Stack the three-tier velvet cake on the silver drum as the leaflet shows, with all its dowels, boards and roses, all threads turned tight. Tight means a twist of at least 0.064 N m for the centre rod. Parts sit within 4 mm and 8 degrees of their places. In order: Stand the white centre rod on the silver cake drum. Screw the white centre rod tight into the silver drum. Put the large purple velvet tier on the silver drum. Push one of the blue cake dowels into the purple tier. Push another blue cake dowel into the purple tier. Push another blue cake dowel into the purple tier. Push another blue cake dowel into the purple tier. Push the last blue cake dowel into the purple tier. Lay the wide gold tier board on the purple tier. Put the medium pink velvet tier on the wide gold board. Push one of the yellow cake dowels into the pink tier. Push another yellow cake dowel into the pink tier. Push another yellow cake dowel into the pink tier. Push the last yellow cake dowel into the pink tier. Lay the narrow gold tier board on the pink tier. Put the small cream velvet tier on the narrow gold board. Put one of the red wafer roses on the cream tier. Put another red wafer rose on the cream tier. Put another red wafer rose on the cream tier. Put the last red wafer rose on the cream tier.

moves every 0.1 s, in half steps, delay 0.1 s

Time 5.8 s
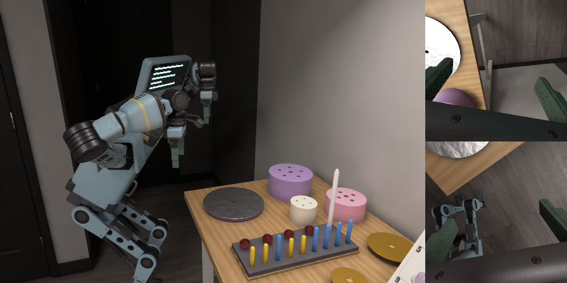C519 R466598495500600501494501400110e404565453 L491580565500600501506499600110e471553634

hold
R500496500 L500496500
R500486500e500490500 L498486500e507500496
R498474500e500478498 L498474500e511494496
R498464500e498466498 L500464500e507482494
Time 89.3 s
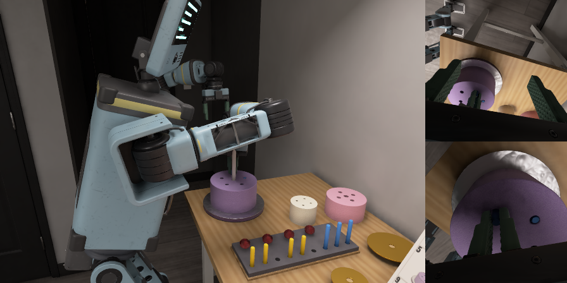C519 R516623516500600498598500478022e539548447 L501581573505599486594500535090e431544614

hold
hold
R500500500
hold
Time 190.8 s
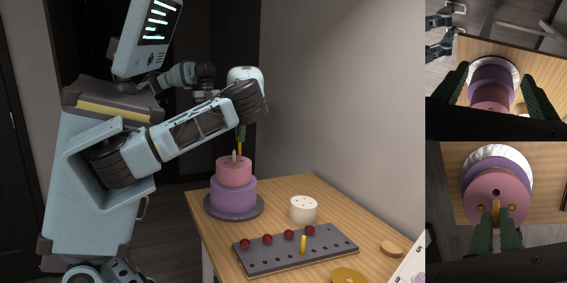C519 R522586507499600498548499412011e517533431 L491581563504599485596501528070e425546609

hold
hold
R498510500
R498520500
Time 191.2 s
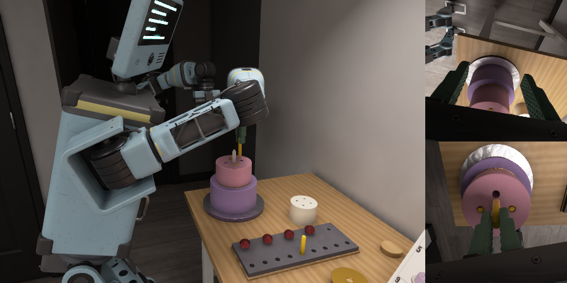C519 R522586507500600498548499412011e517534431 L491581563504599485596501528070e425546609

R500522500
R500520500
R500520500
R500518500
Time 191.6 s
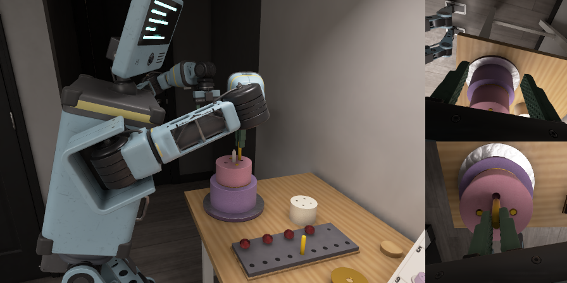C519 R522591507499600498548499412011e518536431 L491581563504599485596501528070e425546609

hold
hold
R500504500
hold
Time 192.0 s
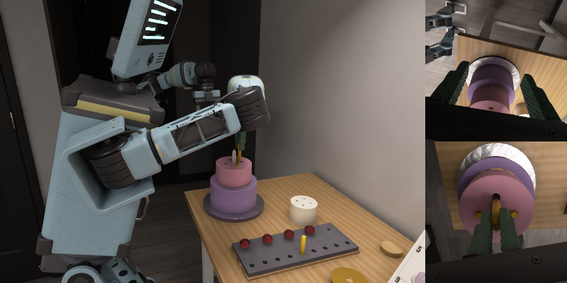C519 R522593507499600498548499412011e518536431 L491581563504599485596501528070e425546609

R500502500
R500494500
R500486500
R500474500
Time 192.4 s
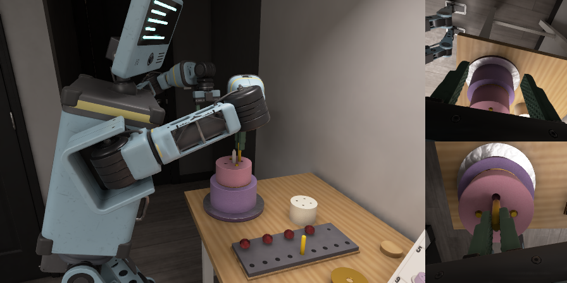C519 R522592506499600498548499412011e518536431 L491581563504599485596501528070e425546609

R498470500
R498474500
R500482500
R502496502
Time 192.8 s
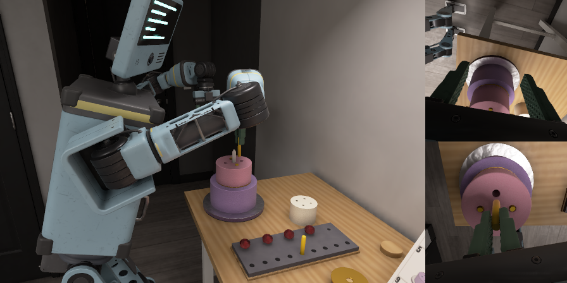C519 R521586506500600498548499412011e517534431 L491581563504599485596501528070e425546609

R500510502
R500512500e500500500
Re500498498
hold
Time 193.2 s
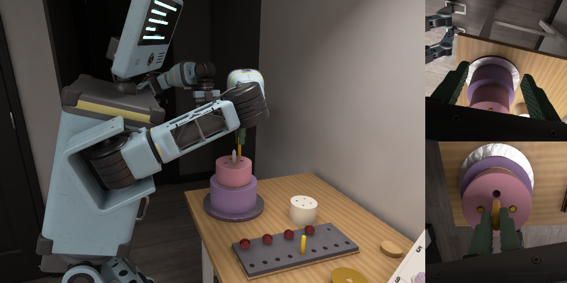C519 R521587507499600498548499412011e517534431 L491581563504599485596501528070e425546609

hold
R500508500
R500518498
R500524498
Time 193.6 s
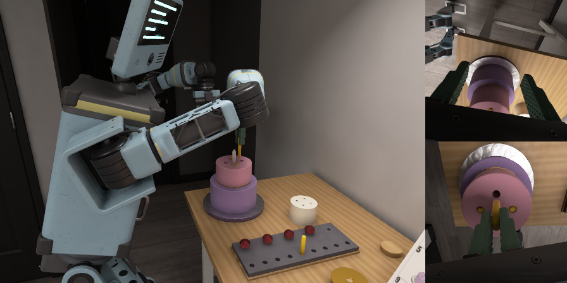C519 R521589507500600498548499412011e518535431 L491581563504599485596501528070e425546609

R500522500
R500518502
R500516500
R500514500
